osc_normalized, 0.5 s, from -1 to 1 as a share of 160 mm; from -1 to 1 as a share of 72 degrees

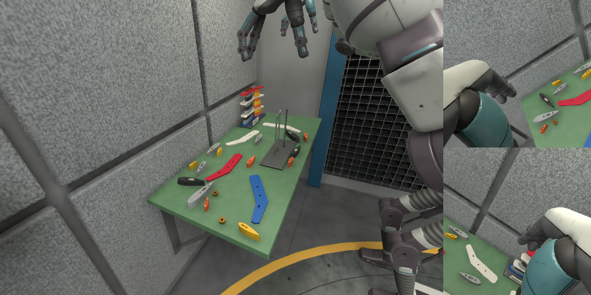R 693 -116 1417, 0 1 -100, 100 0 0, 119, tips 21 -14 152, 30 130 154, 6 130 155. L 646 456 1378, 0 0 -100, -100 0 0, 119, tips 21 14 152, 30 -130 154, 6 -130 154. Base. Camera 486 1009 1422, 46 -74 -49, -87 -48 -8

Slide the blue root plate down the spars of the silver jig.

[0.000, 0.000, 0.000, 0.000, 0.000, 0.000, -1.00, 0.000, 0.000, 0.000, 0.000, 0.000, 0.000, 0.000, 0.000, 0.000, 0.000, 0.000, 0.000, 0.000, 0.000, 0.000, -1.00, 0.000, 0.000, 0.000, 0.000, 0.000, 0.000, 0.000, 0.000, 0.000, -0.067, 0.117, -0.028]
